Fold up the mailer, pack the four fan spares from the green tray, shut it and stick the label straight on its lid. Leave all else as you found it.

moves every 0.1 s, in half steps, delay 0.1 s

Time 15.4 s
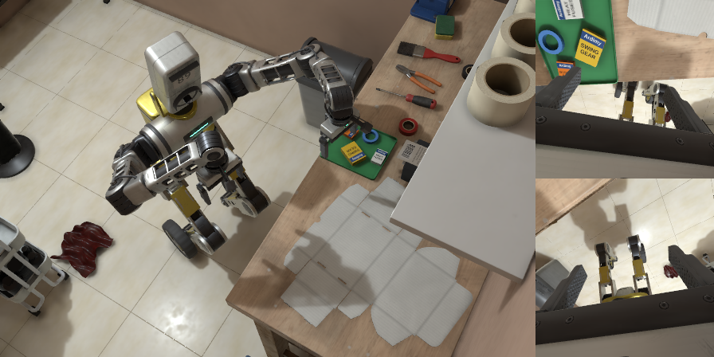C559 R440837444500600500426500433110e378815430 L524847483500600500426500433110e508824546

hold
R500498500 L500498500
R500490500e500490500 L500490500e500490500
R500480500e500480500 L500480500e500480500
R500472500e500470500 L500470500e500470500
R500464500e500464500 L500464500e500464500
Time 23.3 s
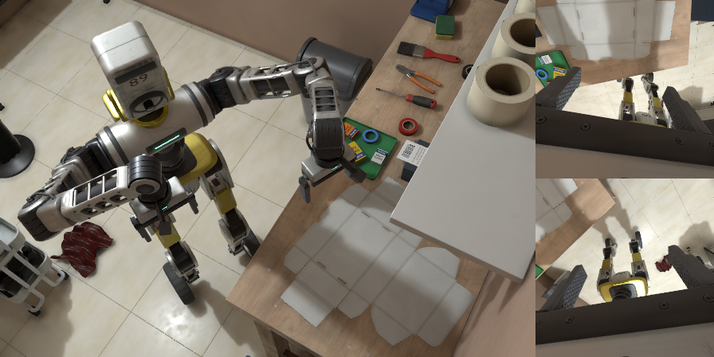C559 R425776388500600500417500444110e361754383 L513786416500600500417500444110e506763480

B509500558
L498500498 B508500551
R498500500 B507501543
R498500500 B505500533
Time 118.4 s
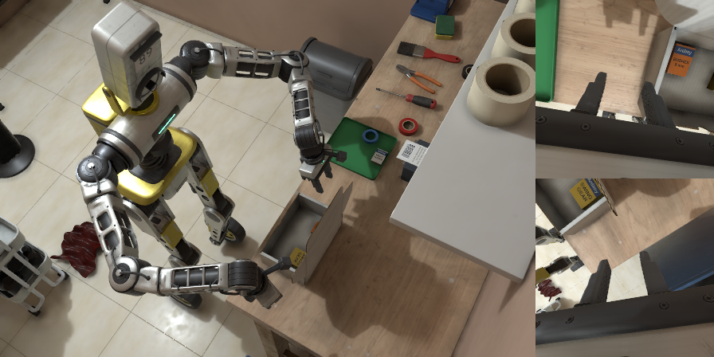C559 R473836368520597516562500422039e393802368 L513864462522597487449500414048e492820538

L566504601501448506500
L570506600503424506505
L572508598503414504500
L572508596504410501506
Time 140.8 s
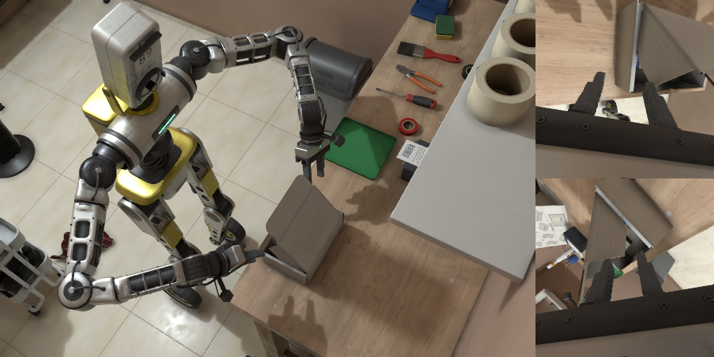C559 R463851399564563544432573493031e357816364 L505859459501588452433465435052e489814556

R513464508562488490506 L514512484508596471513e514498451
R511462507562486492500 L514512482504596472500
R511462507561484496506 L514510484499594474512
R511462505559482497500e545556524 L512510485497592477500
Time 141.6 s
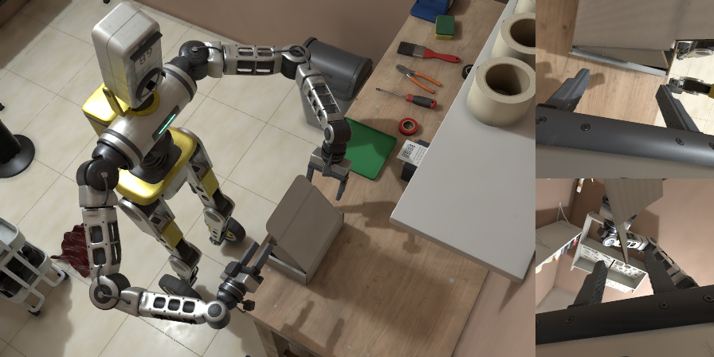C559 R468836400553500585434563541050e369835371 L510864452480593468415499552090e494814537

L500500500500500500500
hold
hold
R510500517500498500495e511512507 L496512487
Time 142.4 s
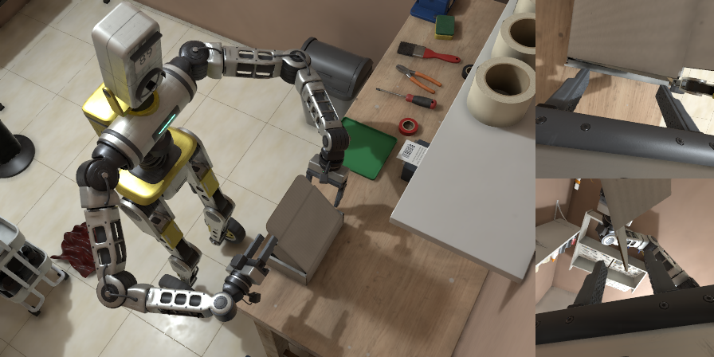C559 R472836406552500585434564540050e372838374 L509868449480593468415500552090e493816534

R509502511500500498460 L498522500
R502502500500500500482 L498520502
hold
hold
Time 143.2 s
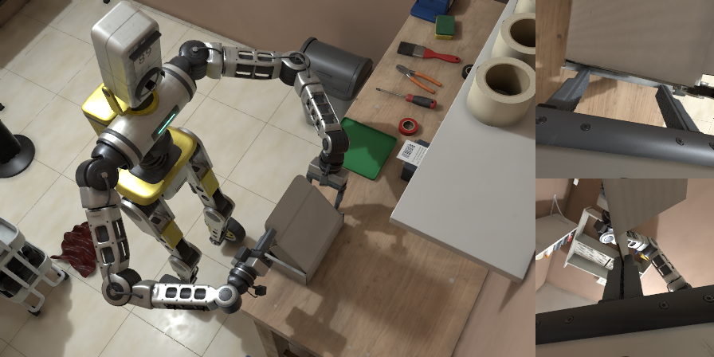C559 R473837411552500585441572536002e374841375 L509870448480592467415500552089e493817533

R476542513458500432500
R481546510456500430500e479530522
R487548506455500428500e487528523
R492546503455500428500e492528527
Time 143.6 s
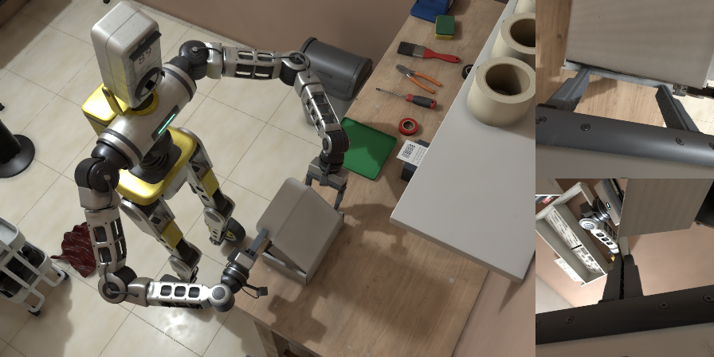C559 R468846414552500585484598510002e368848380 L509870448480592467415500552089e493817533

R496542501455500428500e498526528
R504534497453500425500e507524525
R511528493451500423500e515522524
R515524490452500421500e519516523
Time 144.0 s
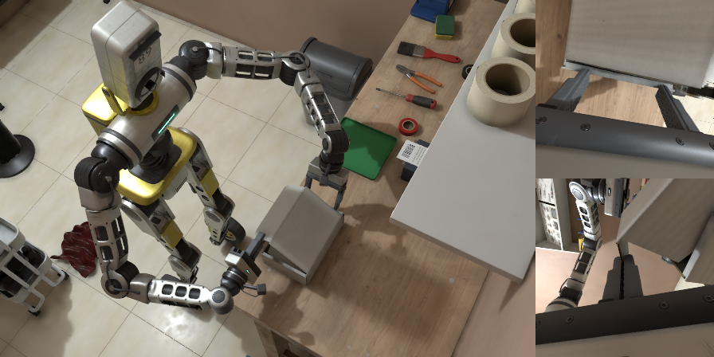C559 R467854415552500585538589477002e368854386 L509870448480592467415500552089e493817533

R515520490457500428510
R509510493475502460506
R502502498495502493500
R502502498503502508506
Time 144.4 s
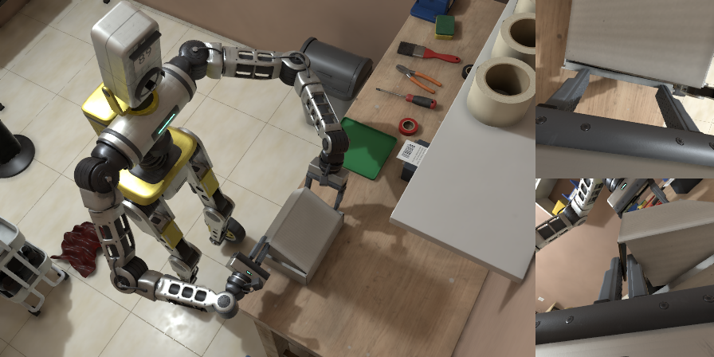C559 R469858414552500586573552456006e372856390 L509870448480592467415500552089e493817533

R499502496505500511500
R488502480503500506500
R481502461
R481498455492504503500
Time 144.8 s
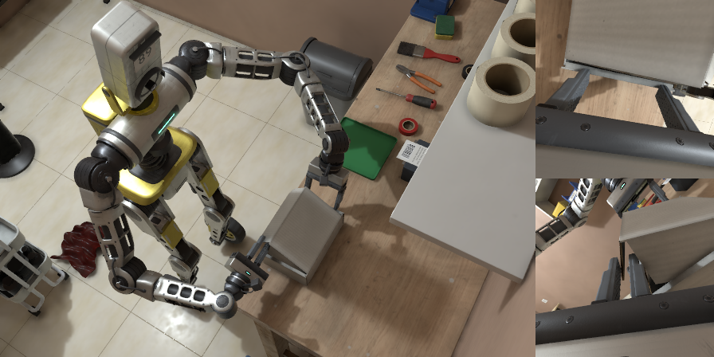C559 R468857413552500586571556457013e371856389 L509870448480592467415500552090e493817533

R486490466479504503511
R495482479461504503500
R503478490443506505509
R509476493437504506500
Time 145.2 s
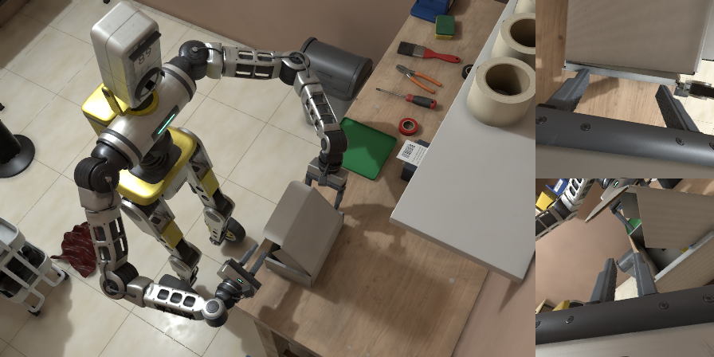C559 R464855405554515583568550446023e367851383 L508871448482592466415502552089e493817534

R509474493436500508509
R507472491434498510500
R507472491436496510509
R505470491438492512500
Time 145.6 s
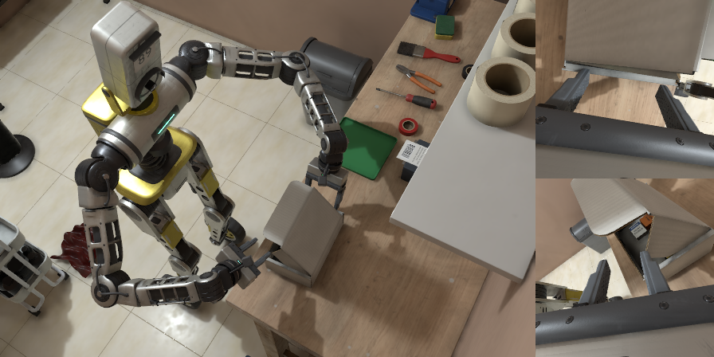C559 R466849404553556564566521428041e368839374 L508871448482592466415503552089e493817534

R505470489437490516509
R505468489437488518500
R505468489439486520509
R505470491441484523500
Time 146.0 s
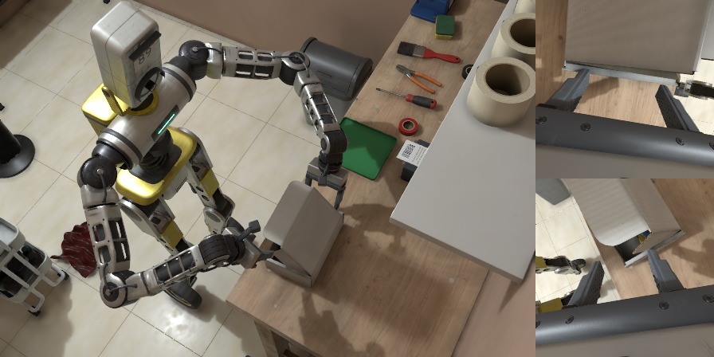C559 R466842401541585533570493429059e380827369 L508871448482592466415503552089e493817534

R507472495444484525506e579426510
R511472505453486524500e567416511
R518474516463488521500e562416518
R531482542480492514500e561428528
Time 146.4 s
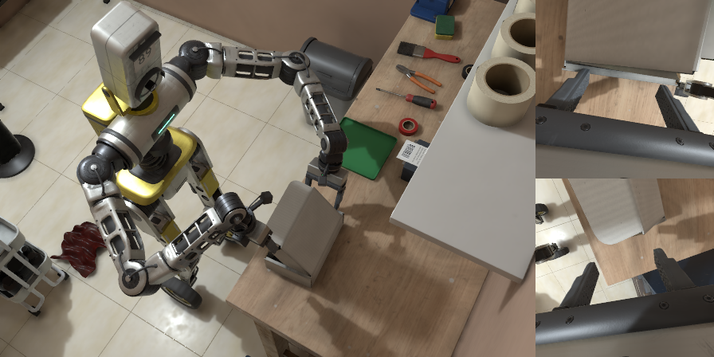C559 R468835401523597498581480444074e397811371 L508871448482592466415503552089e493817534

R546488568494498503500e560446536
R558496586e572470553
R561500592e574488566
R552502581e563492562
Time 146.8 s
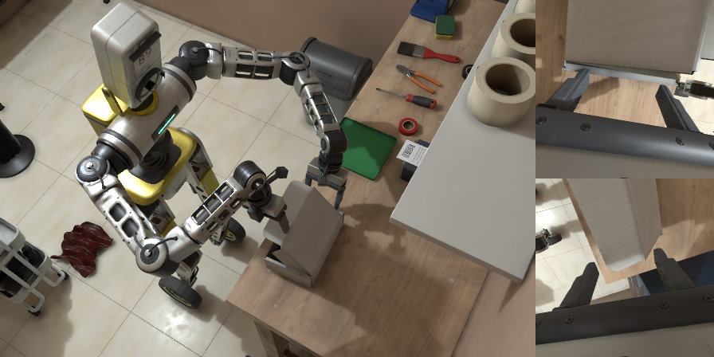C559 R477832414518598489583479449074e411799380 L508871448482592466415503552090e493817534

R537502559
R520500531
hold
R502502498
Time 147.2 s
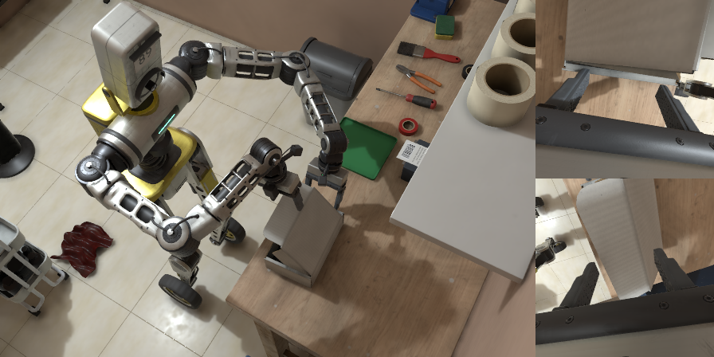C559 R485832428518598489583479449074e421797390 L508871448482592466415503552089e493818534

hold
hold
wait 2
R504502499
hold
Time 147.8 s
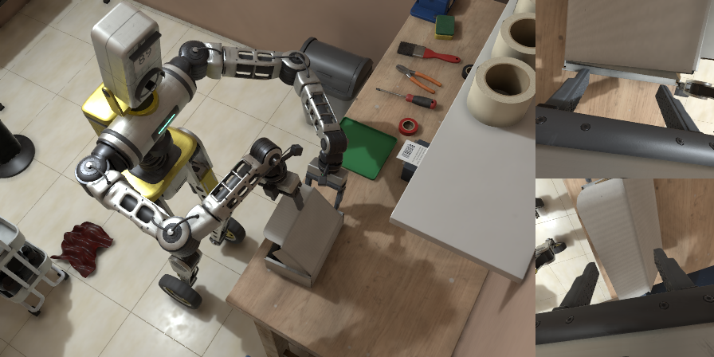C559 R485832428518598489583479449074e421798390 L508871448482592466415503552089e493818534

hold
hold
R512510487500494500500
R519520476500490500500
R517530480
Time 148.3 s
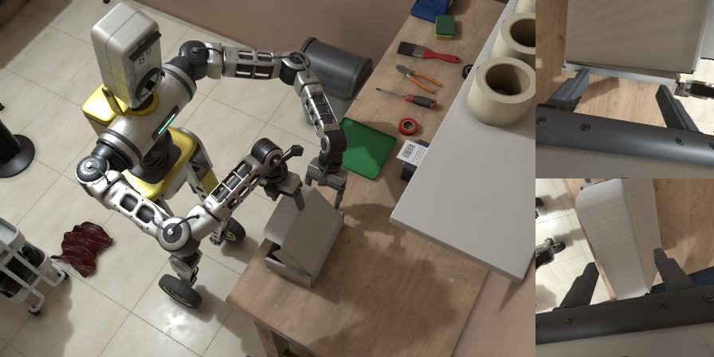C559 R486833427518598489584479450074e421798390 L508871448482592466415503552090e493818534

R509534493500498500500
R500534500
R496532501
R494532503
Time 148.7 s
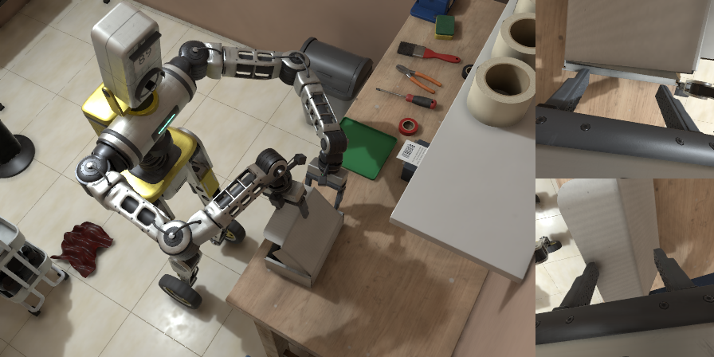C559 R488840425519598490586479453074e420801389 L508871448482592466415503552089e493818534

R492532503
R494530503
R496530501
R500532500
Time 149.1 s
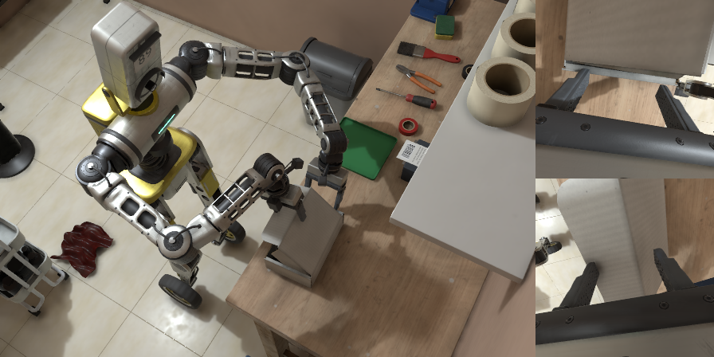C559 R486846426519598490586479453074e419805388 L508871448482592466415503552090e493818534

R504532497
R507532495
R509532495
R513530492
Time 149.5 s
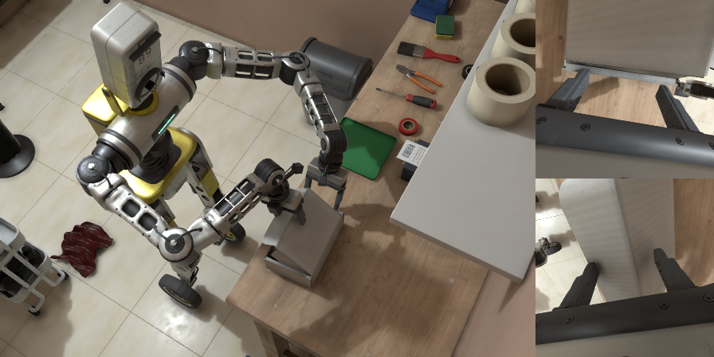C559 R486852426519598490586479453075e419809388 L508871448482592466415503552090e493818534

R517530490
R520528488
R519526490
R517528490
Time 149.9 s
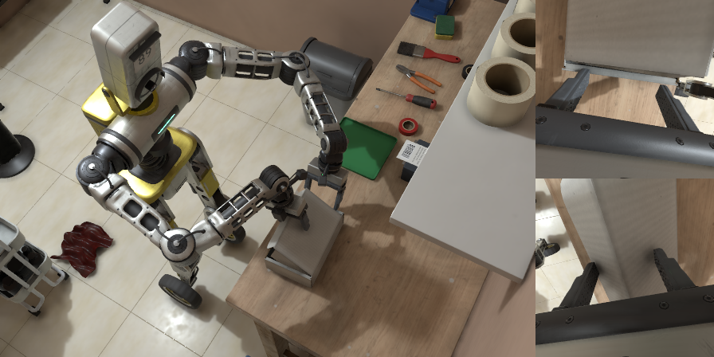C559 R488858424518598490586479453075e419811389 L508871448482592466415503552090e493818534

R515530492
R507530495
R500528498
R500520500
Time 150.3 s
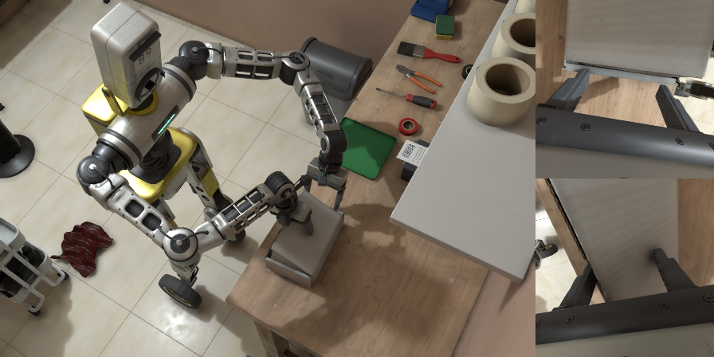C559 R490864423518598490586479453075e420814390 L508871448482592466415503552090e493818534

hold
hold
hold
R491510505e497496496
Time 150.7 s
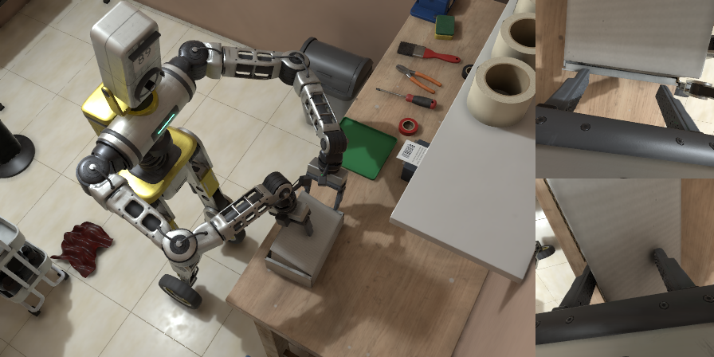C559 R490865423520597489585477453075e419814390 L508871448482592466415503552090e493818534

R481510510501500504504
R474508515
R472504515
R480504512
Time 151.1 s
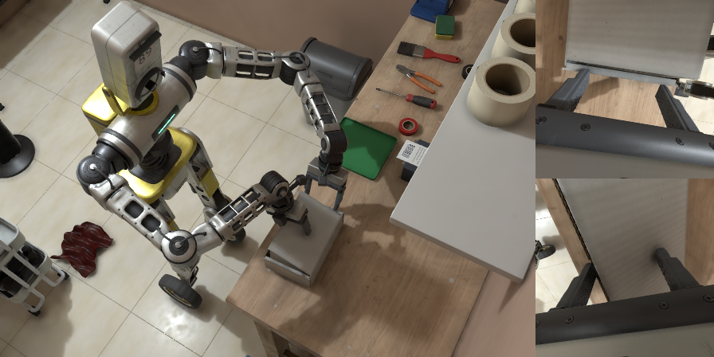C559 R487865425520597489585477453080e418814389 L508871448482592466415502553090e493817534

hold
hold
R482510512
R471516519
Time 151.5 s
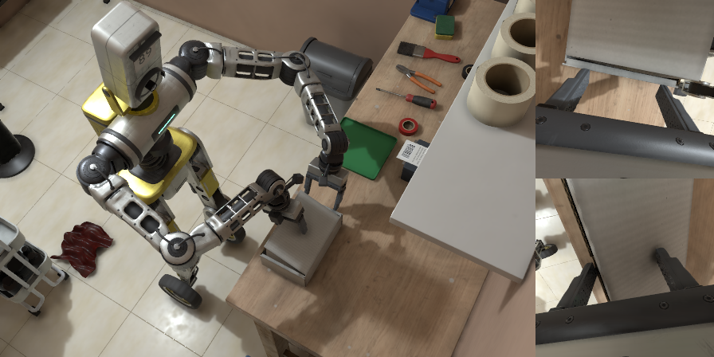C559 R485865425520597489585477453080e418814388 L508871448480592467415501553090e493817534

R467520520
R469520520
R476522517 L500512500
R483522510
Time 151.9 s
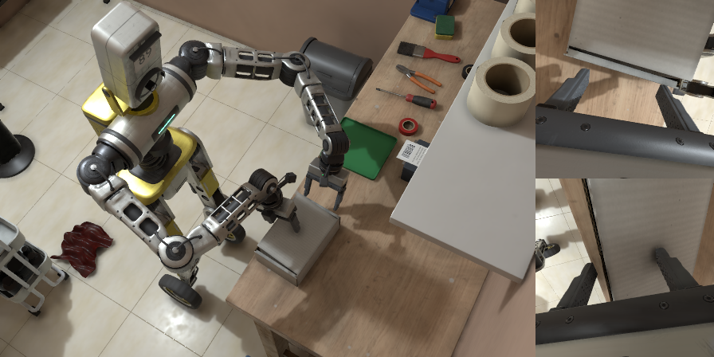C559 R480869429519598489585478453079e416817386 L508872448479593468415499553090e493818533

R489524507
R494524503
R496516501
R498510502
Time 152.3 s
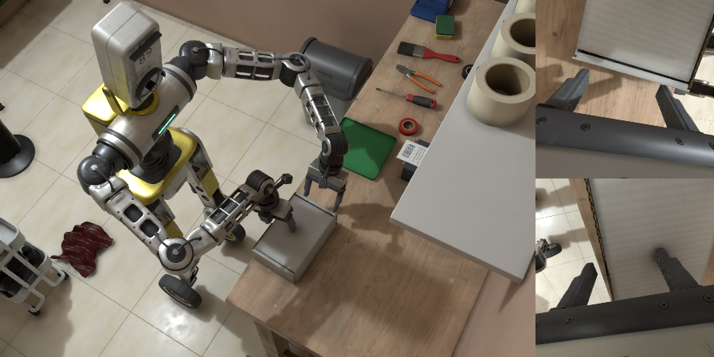C559 R478873430519598489585478453079e415819386 L508873448480593468415500552090e493818533

hold
hold
R498486502 L505474505
R496462499503500504497 L509448511
R499444492504506501500 L516438518499500496500
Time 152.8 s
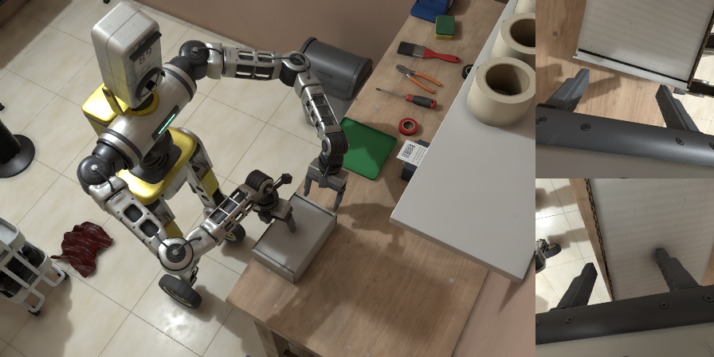C559 R477872430519598489586478453079e415819386 L509871449480593468415500552090e493817533

R499446480504518499491 L525444527497498492492
R501458460507546495500 L545462546495496479500
R502472440511572491490 L566478565492494465491
R499480427515584490500e469498472 L581486577489492456500e482482591
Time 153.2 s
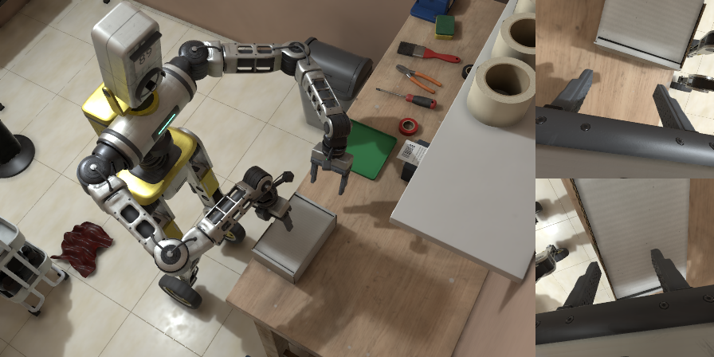C559 R477861425519598490575479438068e413815383 L515859455489593466414509551082e494812541

R498482421515588490490 L586488584490492452492
R500482421515588490500 L588486588490490450500
R500484421515588490491 L587486590490490450491
R500484421514588488500 L589484590492490451500
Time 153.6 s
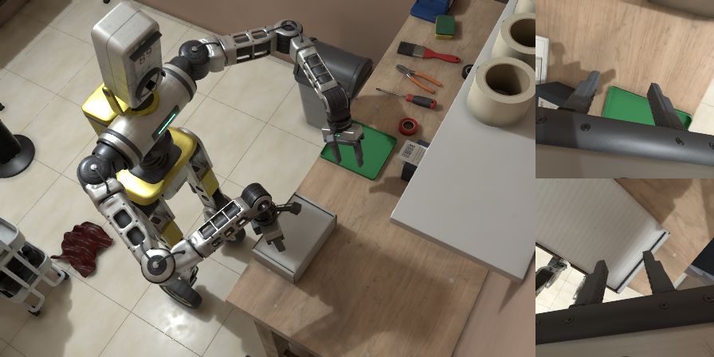C559 R477856408519598489519485403048e406815377 L534856474525588459420542543065e488809561

R500484421514586488493 L588482588494490451493
R499486431513576490500 L581486577494490455500
R499488445509560491500e487496490 L571494563495492461500
R500494470505534495500e491494493 L560510536497494473500
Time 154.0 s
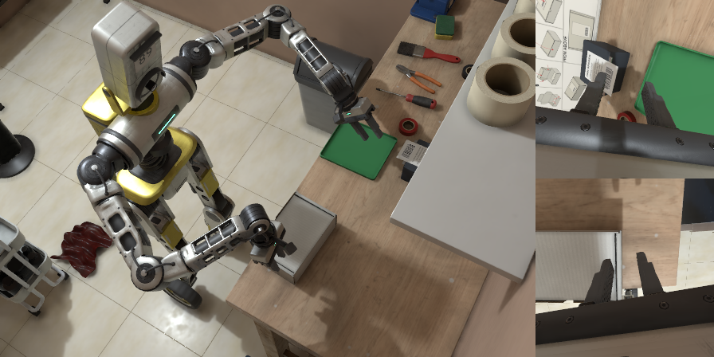C559 R477853392519597487456497410032e401816374 L553852493557570458439571535049e480808575

R501498492 L553528511500496488500
R500500498500502500500 L546540490501498496500
L537542480
R500500500 L520526486
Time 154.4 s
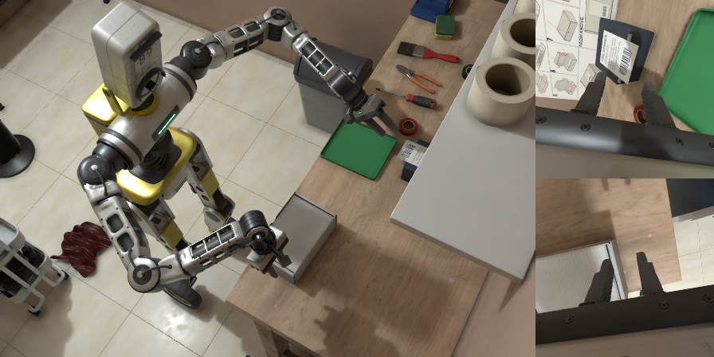C559 R477852388520597486442500418032e399815373 L565857496567562459447579533049e481811573

L507508495
hold
hold
hold
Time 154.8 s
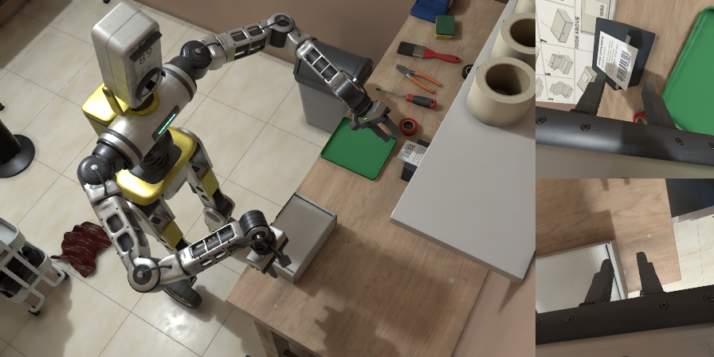C559 R477852388520597486442500418032e399815373 L568860495567562459447579533049e483813570

hold
R500500502
R498500502
hold
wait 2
